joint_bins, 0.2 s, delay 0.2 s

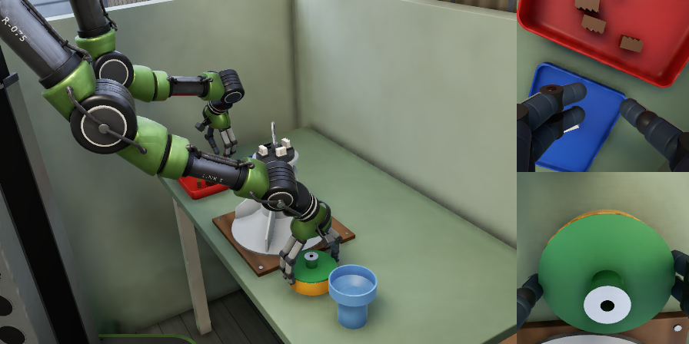R joints -19 21 41 21 -23 151, 570 -36 44, 0 0 -100, -85 -53 0, 100, tips 0 -57 145, 12 60 146, -12 60 146. L joints 38 -3 78 -39 -86 -70, 299 477 76, 1 1 -100, -77 63 0, 28, tips 0 23 146, 12 -22 147, -12 -23 147. Torso joints 758. Base. Camera 580 -921 759, -11 87 -47, 99 8 -8

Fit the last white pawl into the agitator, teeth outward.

128 128 129 128 128 128 171 128 127 128 128 127 128 128 127 129 127 144 99 136 133 147 58 128 128 128 128 128 128 128 128 128 128 128 128 128
